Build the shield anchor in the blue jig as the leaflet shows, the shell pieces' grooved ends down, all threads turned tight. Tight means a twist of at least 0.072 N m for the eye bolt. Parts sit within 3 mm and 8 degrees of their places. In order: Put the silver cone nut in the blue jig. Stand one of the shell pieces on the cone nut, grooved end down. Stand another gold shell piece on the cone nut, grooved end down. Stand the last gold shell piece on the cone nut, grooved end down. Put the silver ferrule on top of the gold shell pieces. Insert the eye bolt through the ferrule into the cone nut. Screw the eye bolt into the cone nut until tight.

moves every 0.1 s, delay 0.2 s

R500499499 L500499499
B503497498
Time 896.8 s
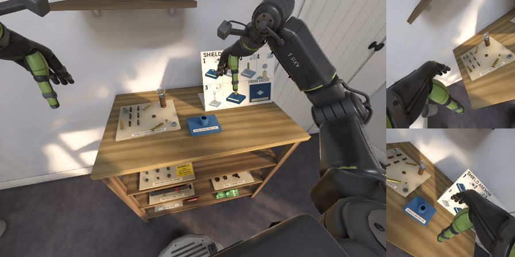C545 R530558370500600499468501595096t515488623i521606624m504606625r487607622l472604602e591555318 L416544330499600500532500405096t515512623i521394624m504394625r487393622l472396602e379531256

B509488494
B518476488
B526465483
B532457479
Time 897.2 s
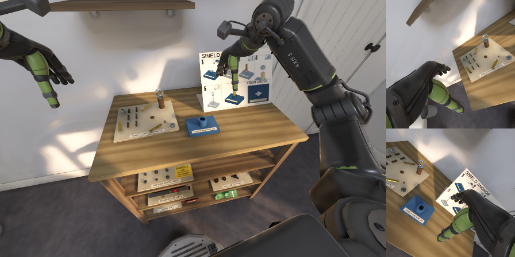C545 R530557370501600500468501595096t515488623i521606624m504606625r487607622l472604602e592555319 L416544331500600500532501405096t515512623i521394624m504394625r487393622l472396602e380531256

B534453478
B533454478
B530459480
B525466483
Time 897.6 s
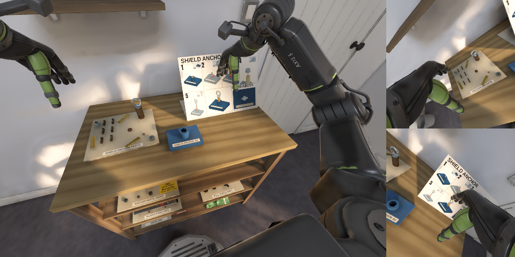C545 R530559370500600499468501595096t515488623i521606624m504606625r487607622l472604602e589555315 L417545331499600499532500405096t515512623i521394624m504394625r487393622l472396602e377530252

B518476488
B509488494
R497497496
hold
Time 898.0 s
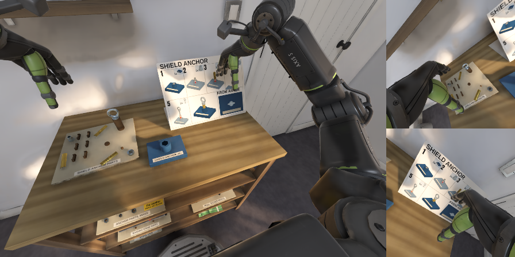C546 R530559369500600499468501595096t515488623i521606624m504606625r487607622l472604602e590555316 L416544330499600500532500405096t515512623i521394624m504394625r487393622l472396602e377530253

hold
hold
hold
hold
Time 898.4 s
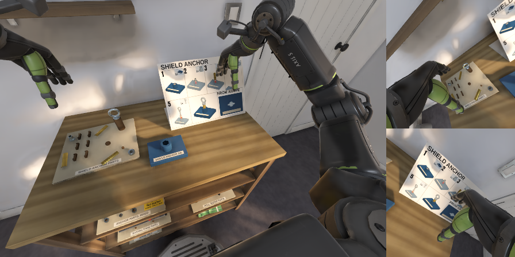C545 R530558370501600499468501595096t515488623i521606624m504606625r487607622l472604602e592555319 L416544330500600500532500405096t515512623i521394624m504394625r487393622l472396602e380531256

hold
hold
hold
hold
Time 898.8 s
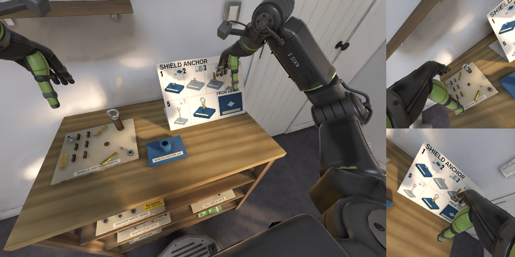C545 R530558370500600499468501595096t515488623i521606624m504606625r487607622l472604602e591555318 L416545330499600500532500405096t515512623i521394624m504394625r487393622l472396602e379531256

Rm500498500
Ri498500500m500481499r500489501l500498501
Ri496500500m500456485r500458494l502476507
Ri495500500m502444462r502436467l506446496
Ri496500500m502457456r503447447l507438468
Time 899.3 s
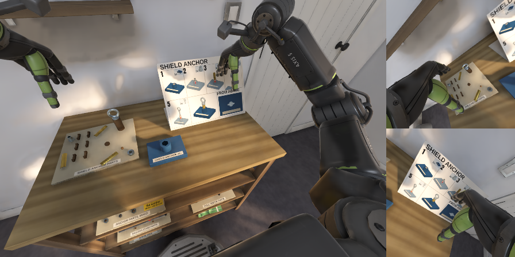C545 R530558370500600499468501595096t515488623i520606624m504596625r487601622l472603603e591555318 L416544331499600500532500405096t515512623i521394624m504394625r487393622l472396602e379531256

Rm502480467r502475452l504460454
Rl502486464
Rm500498493r500500493l501500485
Rm500500495r500500498l501500497
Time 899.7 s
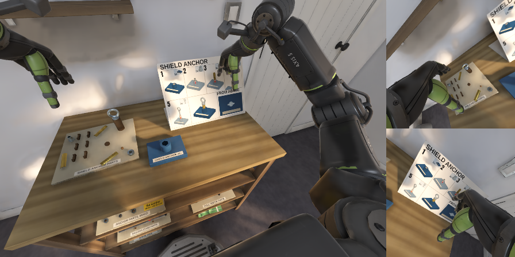C545 R530558370500600499468501595072t515488623i516605624m506544582r490540575l478539578e591555318 L416544331499600500532500405096t515512623i521394624m504394625r487393622l472396602e379531256

Rl501500498 Lm500502500
Rr500500499 Li498500500m500519499r500511501l500502501
Rl500500498 Li496500500m500544485r500542494l502524507
Rl500500498 Li495500500m502556462r502564467l506554496
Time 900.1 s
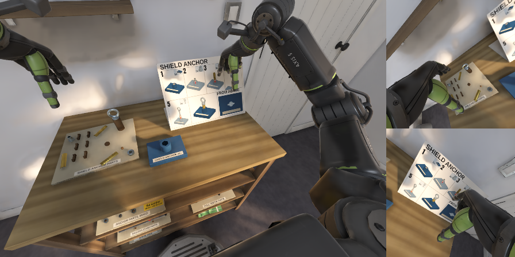C545 R530558370500600499468501595072t515488623i515605624m506543575r490540567l479538563e591555318 L416544331499600500532500405096t515512623i521394624m504394625r487393622l472396602e379531256

Lm502543456r503553448l507562468
Li498500500m502520467r502526452l504540454
Rl500501499 Ll502514464
Lm500502493r500500492
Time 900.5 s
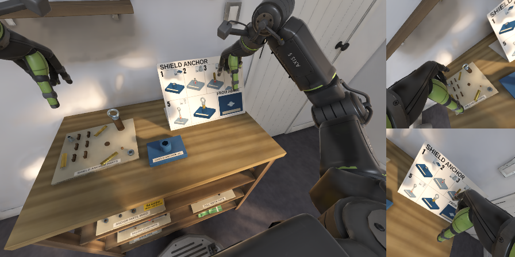C545 R530558370500600499468501595072t515488623i515605624m506544574r490540566l479538561e591555318 L416544331499600500532500405073t515512623i516395624m505451593r489456593l477448599e379531256

Rt500501501i500498501 Lt500499500i499501500m500500495r500499497l501500493
Rt500512501i500483501 L498501500500499500500t500488501i499511501
Ri500484501 L495505501500498500500t500488501
Rt500514501i500487500 L490511503500496500500t500486499i500515496
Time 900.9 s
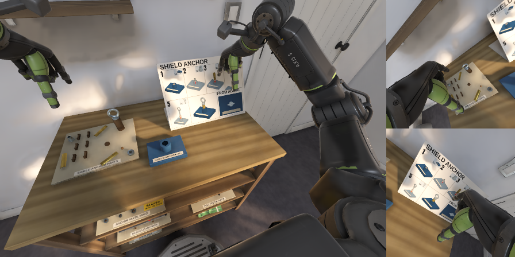C545 R530558370500600499468501595071t515488623i515604624m506544574r490540566l478539560e591555318 L416544331499600500532500405070t515511623i515396624m506457575r490460567l479462561e379531256

Ri500489500 L484517505500494500500t500489493i500513489
Rt500506498i500487500 L479522507500492500500t500487486i501515483
Rt500509499i500487500 L476525508501490500500t500489484i501511486
Rt500511500i500488500 L475526509501490500500t501488488i502510493
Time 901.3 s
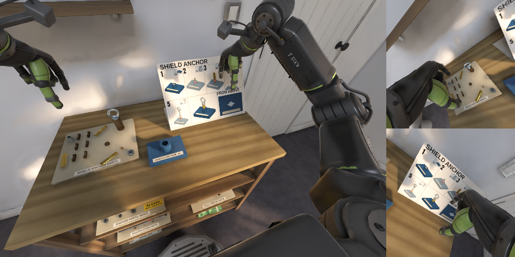C545 R530558370500600499468501595046t515503625i515585625m506544574r490540566l478539560e591555318 L411551333499600499539500408042t515494621i515416618m506456574r490459566l479461559e377535255

Rt500512500i500489500 L474526509500490500500t501489495i501506499
Rt500511500i500489500 L475526509500490500500t500494498i500503499m500500499r500500499l500499499
Rt500510500i500495500 L476526509501490500500t500496500i500504500m501500500r500501500l500499500
Rt500510500i500495500 L475526508501490500500
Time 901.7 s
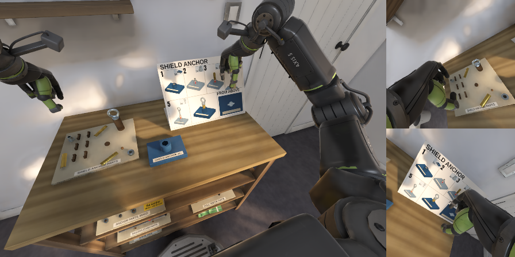C545 R530558370500600499468501595029t515514624i516571625m506544574r490540566l478539560e592555318 L401561337499600499551500414024t516481607i517427608m506456574r490459566l479461559e376539254

Rt500510500 L475526508500490500500m500500501r500500501e499508500
Rt500502500i500494499r500500499 L476526509500490500500t501499499
Rt501513497i502484495m500500498r500500497l501500498 L476526509501490500500i501503499m499500500
Rt500503499i500496499m501500500r500500499l501500500 L476527509501490500500t501492497i502509496m500500497r500500497l501500498
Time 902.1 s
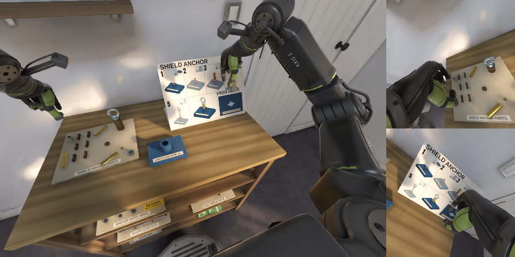C545 R530558370500600499468501595012t515527624i516564626m506544574r490540566l478539560e592555318 L389575341500600499565500424018t516477607i517431608m506456574r490460566l478461559e375545254

Rt501513497i501491497m500500498r500501498l500500498 L476527509500490500500t500498499i500503499m500500499r500500499l501500500
Rt499495502i498509503m500500501r500500502l500500501 L477527508500490500500t500500501i499498501m500500501r500500501
Rt499497501i498508502 L477527508501490500500m500500502r500500502
Rt499494502 L478527508501490500500r500500501
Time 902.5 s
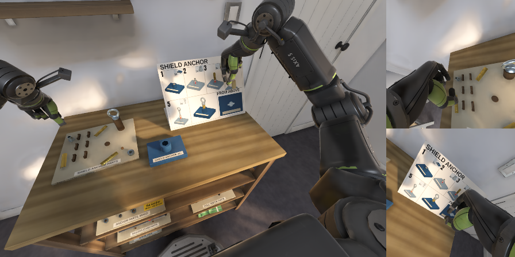C545 R530558370500600499468501595001t516533623i516555623m507544573r490540565l479539559e592555318 L380586345500600499574500433010t517472605i518437605m506457572r490460565l479460558e376549256

Rm500500501 L479528508500490500500
Ri500502500 L481526507500491500500
Ri500501500 L483523506501492500500e507508511
L486521505501493501500e507507511
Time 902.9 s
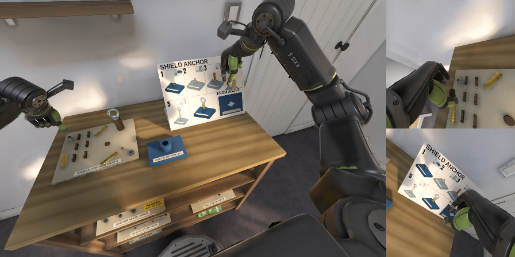C545 R530558370500600499468501595008t515530624i515562625m506544574r490540566l479539560e592555318 L369600350500600499584499446015t517475607i517432608m506457574r490460566l479460559e379555260

L489519503500494501500e507507510
L492516502500495500500e506507507
L494510502501496500500
L497507501500497500500
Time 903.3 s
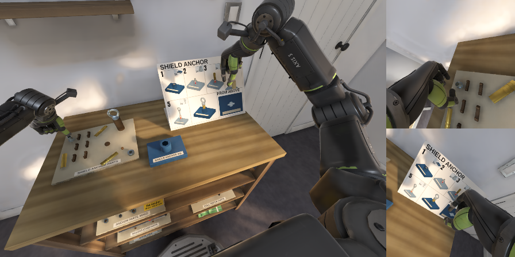C545 R530558370500600499468501595009t515530624i515563625m506544575r490540566l479539560e592555318 L363609352500600500589500454015t517475607i517432608m506457574r490460566l479460559e381558263

L498504500
L499503499500499500500
hold
hold
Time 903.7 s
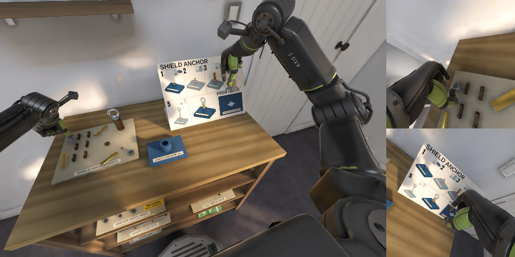C545 R530558370500600499468501595009t515530624i515563625m506544575r490540566l479539560e592555318 L361612353500600500591500458015t517475607i517432608m506457574r490460566l479460559e383559265

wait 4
L500498498
R500498498
L500498498
hold
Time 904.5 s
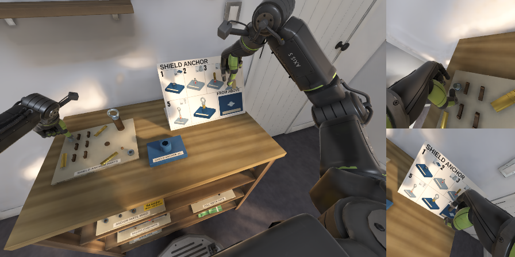C545 R530558370500600499468501595009t515530624i515563625m506544575r490540566l479539560e592555318 L361613352500600500591500459015t517475607i517432608m506457574r490460566l479460559e382559265

hold
L500500499
L502506499
L503511499
L502512499
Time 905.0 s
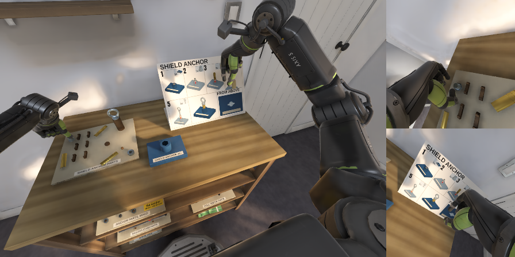C545 R530558369500600499468501595009t515530624i515563625m506544575r490540566l479539560e592555318 L361614352500600500591500459015t517475607i517432608m506457574r490460566l479460559e382560265

L501509499
hold
L500500499
hold
